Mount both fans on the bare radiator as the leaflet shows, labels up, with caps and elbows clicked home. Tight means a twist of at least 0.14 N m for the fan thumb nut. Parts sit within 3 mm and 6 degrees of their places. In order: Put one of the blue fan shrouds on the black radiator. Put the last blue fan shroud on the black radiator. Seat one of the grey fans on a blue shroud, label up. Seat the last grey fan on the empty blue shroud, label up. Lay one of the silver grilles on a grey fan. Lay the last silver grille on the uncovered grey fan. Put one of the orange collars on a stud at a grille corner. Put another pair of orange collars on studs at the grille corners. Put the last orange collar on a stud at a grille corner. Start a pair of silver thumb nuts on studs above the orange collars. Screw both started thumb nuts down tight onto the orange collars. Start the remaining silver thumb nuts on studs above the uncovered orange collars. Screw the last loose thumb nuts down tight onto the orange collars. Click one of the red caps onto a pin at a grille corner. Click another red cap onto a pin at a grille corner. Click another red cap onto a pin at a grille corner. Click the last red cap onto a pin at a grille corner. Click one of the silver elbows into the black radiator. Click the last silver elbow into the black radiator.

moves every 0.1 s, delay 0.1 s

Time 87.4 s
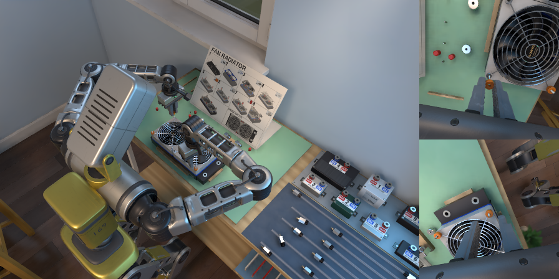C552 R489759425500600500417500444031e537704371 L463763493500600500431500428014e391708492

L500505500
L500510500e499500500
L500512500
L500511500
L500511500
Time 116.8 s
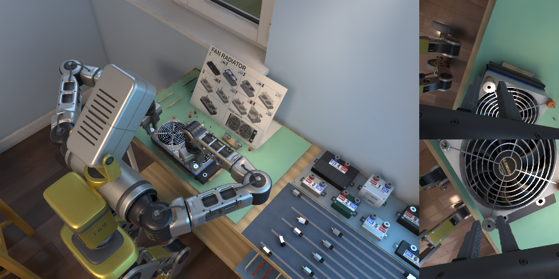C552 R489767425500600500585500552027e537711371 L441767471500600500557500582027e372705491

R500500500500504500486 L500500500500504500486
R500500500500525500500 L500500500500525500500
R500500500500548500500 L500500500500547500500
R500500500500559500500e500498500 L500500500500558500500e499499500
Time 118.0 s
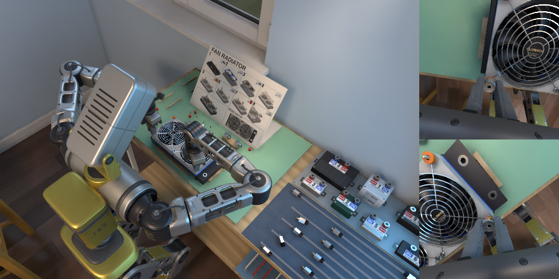C552 R489767425500600500521500402018e537711371 L441767471500600500559500419018e372706491

R500500500500561500500 L500500500500561500500
R500500500500561500500 L500500500500561500500
R500500500500561500500 L500500500500561500500e500499500
R500500500499561500500 L500500500500561500500
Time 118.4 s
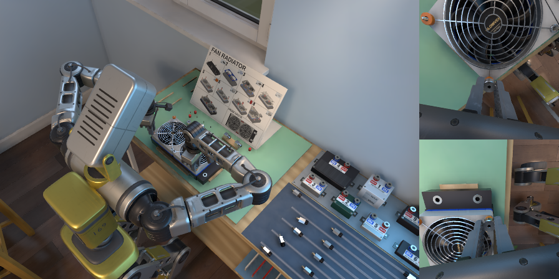C552 R489767425500600500438500422018e537711371 L441767471500600500475500403018e372706491

R500500500499561500500e499497502 L500500500500562500500
R500500500500561500500 L500500500500562500500
R500500500500561500500 L500500500500561500500
R500500500500561500500e499499501 L500500500500561500500
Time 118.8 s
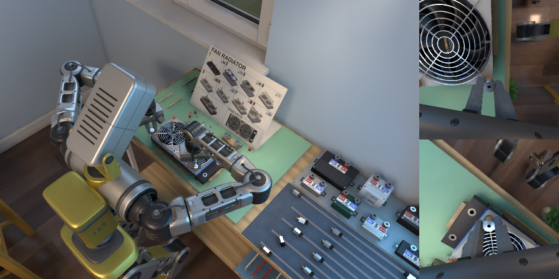C552 R489767425500600500401500488018e537710371 L441767471500600500414500449018e372706491

R500500500500561500500 L500500500500561500500
R500500500500561500500 L500500500500561500500
R500500500500561500500e499498501 L500500500500561500500e499500500
R500500500500561500500 L500500500500561500500
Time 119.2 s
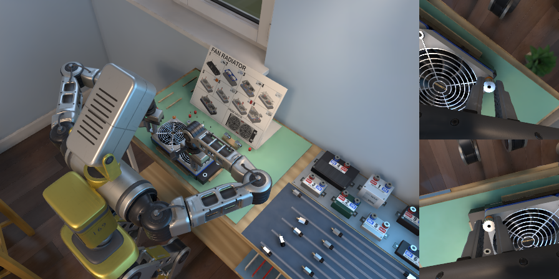C552 R489767425500600500436500577018e537710371 L441767471500600500411500545018e372707491

R500500500500561500500 L500500500500561500500
R500500500500562500500 L500500500500561500500e499498500
R500500500500553500510 L500500500500553500510
R500500500500512500509 L500500500500512500509
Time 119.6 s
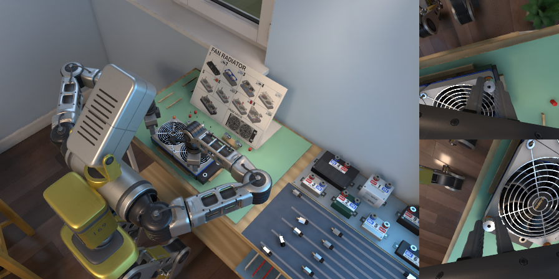C552 R489767425500600500520500598018e537710371 L441767471500600500479500598018e372707491

R500500500500467500500e500498500 L500500500500467500500
R500500500500444500500 L500500500500444500500
R500500500500439500500 L500500500500439500500
R500500500500439500500 L500500500500439500500
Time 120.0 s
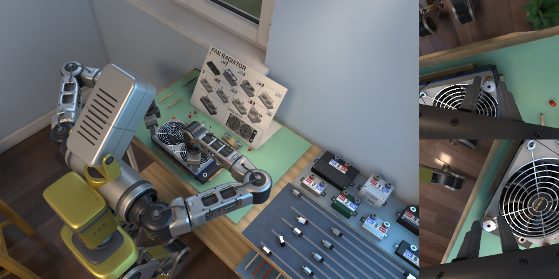C552 R489767425500600500496500600027e537710371 L441767471500600500456500590027e372707491

R500500500500439500500e500499500 L500500500500439500500e499498500
R500500500500439500500 L500500500500439500500
R500500500500439500500 L500500500500439500500
R500500500500439500500 L500500500500439500500e499498500
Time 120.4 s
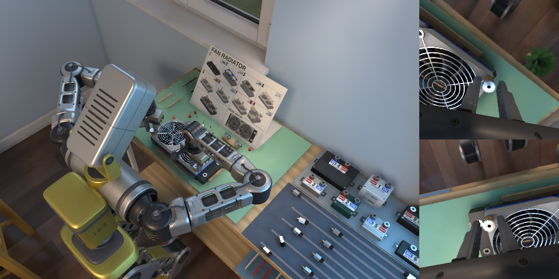C552 R489767425500600500420500560027e537710371 L441767471500600500403500523027e372707491

R500500500500439500500 L500500500500439500500
R500500500500439500500e500498500 L500500500500439500500
R500500500500439500500 L500500500500439500500
R500500500500439500500 L500500500500439500500e499497500
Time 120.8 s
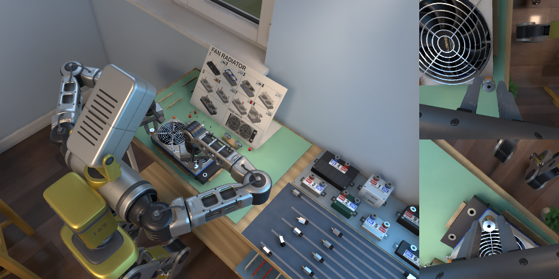C552 R489767425500600500403500476027e537711371 L441767471500600500421499439027e372706491

R500500500500439500500 L500500500500439500500
R500500500500439500500 L500500500500439500500
R500500500500439500500 L500500500500439500500
R500500500500439500500e501497500 L500500500500439500500e501497499
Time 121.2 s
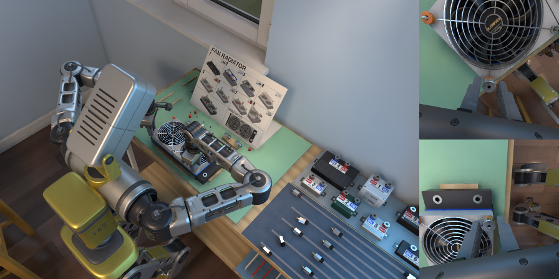C552 R489767425500600500458500409027e537711371 L441767471500600499498499400027e372706491

R500500500500439500500 L500500500500439500500
R500500500500439500500 L500499500501439500500
R500500500500439500500 L500500500500439500500
R500500500500439500500 L500500500500439500500
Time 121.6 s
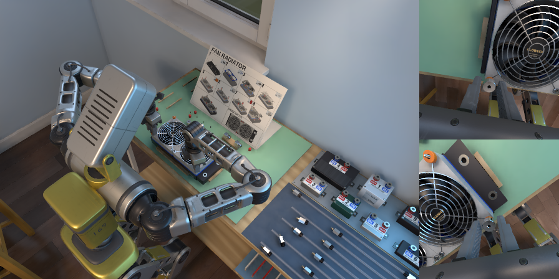C552 R489767425500600500544500410027e537711371 L441767471500600500576500435027e372705491

R500500500500439500500e500499500 L500500500500439500500e500497500
R500500500500439500500 L500500500500439500500
R500500500500439500500 L500500500500439500500
R500500500500439501500 L500500500500439500500
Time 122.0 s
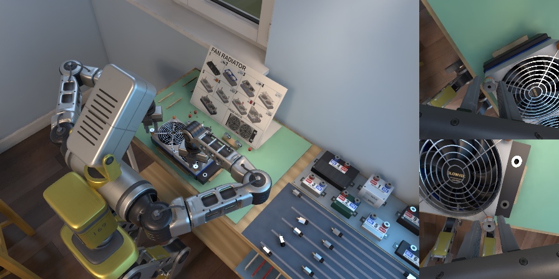C552 R489767425500600500597500477027e537711371 L441767471500600500598500518027e372705491

R500500500500443501500e500499499 L500500500500443500500e500497500
R500500500500464500500 L500500500500464500500
R500500500500486500500 L500500500500486500500
hold
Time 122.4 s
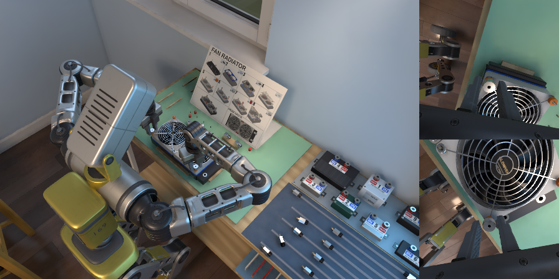C552 R489767425500600500587500550027e537711371 L441767471500600501560499580027e372704491

hold
R501500500500525500486 L500500500500524500486
R501500500500549500500 L500500500500548500500
R500500500500559499500 L500500500500559500500
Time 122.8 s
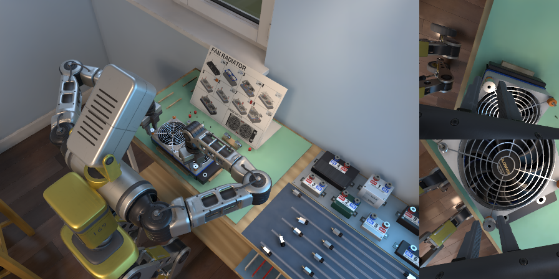C552 R489767425500600500591500540019e537711371 L441767471500600501567499574021e372705491

R500500500500559499500e500497501 L500500500500560500500e499500500
R500500500500559500494 L500500500500560500500
R500500500500559500500 L500500500500559500500
R500500500500560500500 L500500500500559500500e500500500
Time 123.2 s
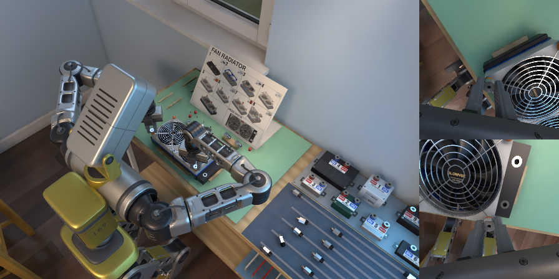C552 R489767425500600500594500467018e537711371 L441767471501600500600499508018e372705491

R500500500500560500500 L500500500500559500500
R500500500500559500500e500497500 L500500500500560500500e499500500
R500500500500559500500 L500500500500560500500
R500500500500560500500 L500500500500559500500
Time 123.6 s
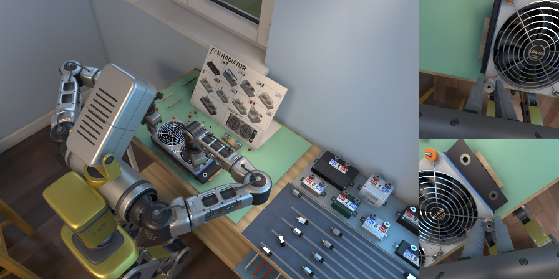C552 R489767425500600500526500403018e537711371 L441767471501600500563499422018e372706491

R500500500500560500500 L500500500500559500500e501499500
R500500500500559500500 L500500500501560500500
R500500500500559500500 L500500500500560500500
R500500500500560500500e499497501 L500500500500560500500
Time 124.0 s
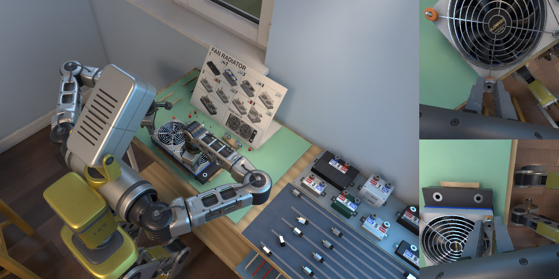C552 R489767425500600500443500418018e537711371 L441767471500600500481500402018e372706491

R500500500500560500500 L500500500500560500500
R500500500500559500500 L500500500500560500500e501499500
R500500500500559500500 L500500500500560500500
R500500500500560500500 L500500500500560500500
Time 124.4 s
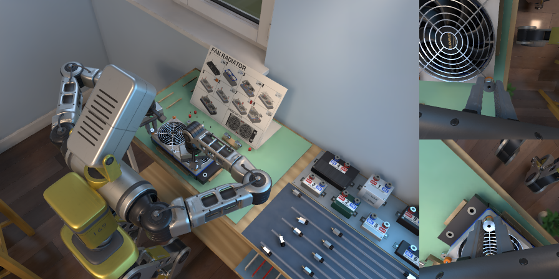C552 R489767425500600500401500490018e537710371 L441767471500600500413500450018e372707491

R500500500500560500500 L500500500500561500500
R500500500500560500500e500497500 L500500500500561500500e500499500
R500500500500560500500 L500500500500560500500
R500500500500560500500 L500500500500559500500
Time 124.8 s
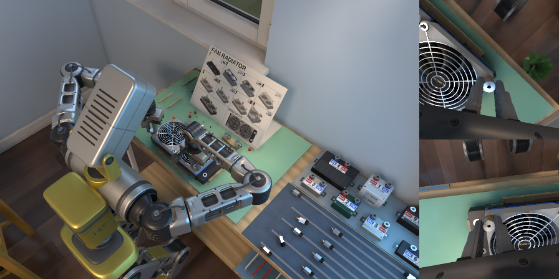C552 R489767425500600500428500569018e537710371 L441767471500600500406500535018e372707491

R500500500500556500500 L500500500500557500500
R500500500500536500504 L500500500500537500500
R500500500500514500500
hold
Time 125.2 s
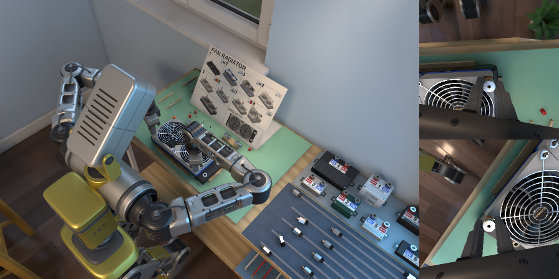C552 R489767425500600500489500599019e537710371 L441767471500600500450500587019e372708491

R500500500500500500504 L500500500500500500500
hold
hold
R500500500500515500500e500496499 L500500500500515500500e500497500
R500500500500528500500 L500500500500527500500
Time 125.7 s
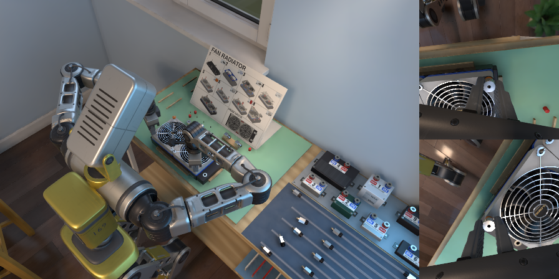C552 R489767425500600500497500600018e537711371 L441767471500600500457500590018e372708491

R500500500500522500500 L500500500500522501500
hold
hold
hold
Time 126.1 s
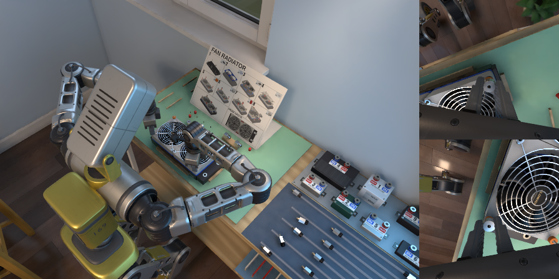C552 R489767425500600500521500598018e537710371 L441767471499600500479500598018e372707491

R500500500500516500500
R500500500500528500500
R500500500500522500500
R500500500500509500500
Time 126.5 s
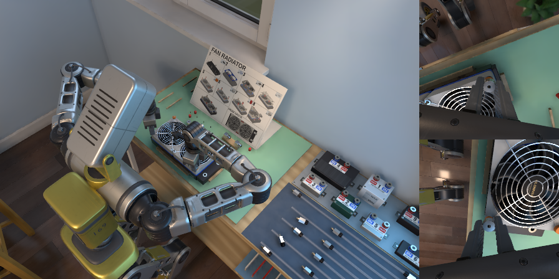C552 R489767425500600500543500590019e537710371 L441767471499600500480500598018e372707491

hold
hold
R500500500500501500512 L500500500500501499513
hold
hold
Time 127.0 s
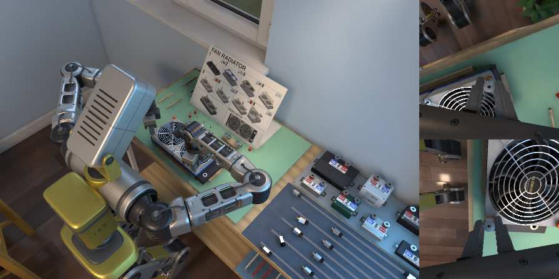C552 R489767425500600500546500589027e537710371 L441767471500600500480500598020e372707491

hold
R500497500 L500497500
R501490501 L500490500
R503487503500495500500 L503487503500494500500
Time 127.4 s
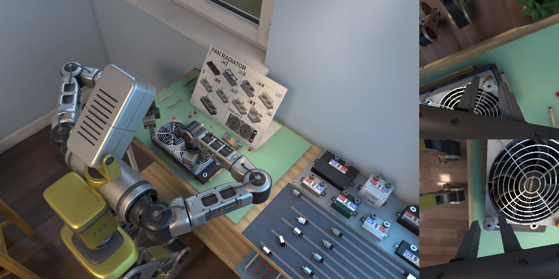C552 R489766425500600500547500588031e537710371 L441766471500600500481500598031e372707491

R506489506500486500500 L508489506500484500500
R509493510500473500500 L513492509500471500500
R511496512500459500500e499498503 L516495512500458500500e513495501
R512498513500450500500e499499503 L517497513500449500500e514495501
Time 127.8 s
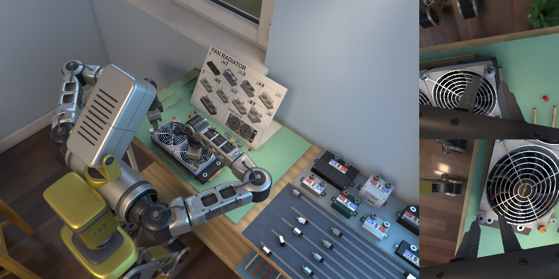C552 R492762428500600500520500598031e537708371 L445762474500600500452500588031e374705491

R513498513500446500500e499500504 L518499513500445500500e517495500
R513499513500445500500e498502505 L518500513500444500500e517495500
R513500514500445500500e498502505 L518500514500444500500
R513500514500445500500e498502505 L518500514500444500500
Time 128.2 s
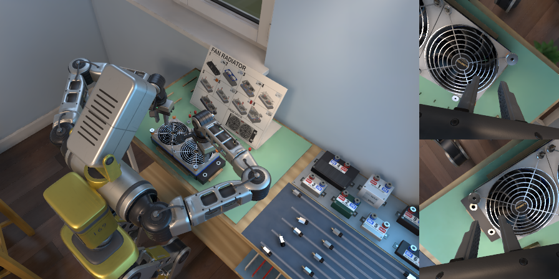C552 R497761434500600500446500584031e536708373 L452762479500600500404500526031e381703492

R513500513500445500500e498502505 L518500513500444500500
R512500513500445500500e498502505 L518500513500444500500
R512500514500445500500e497502507 L518500513500444500500
R513500514500446500500e497502507 L518501513501444500500
